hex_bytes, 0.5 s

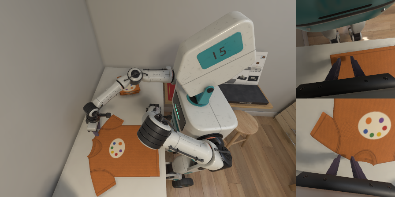R -327 846 417, -13 99 0, 0 0 -100, 40. L 57 845 416, 6 100 0, 0 0 -100, 39. Base. Camera 1675, 1 77 64, 100 -1 0

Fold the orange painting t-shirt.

82680193A7FA82B806AF67FB7FC93B80282681EB11800800800
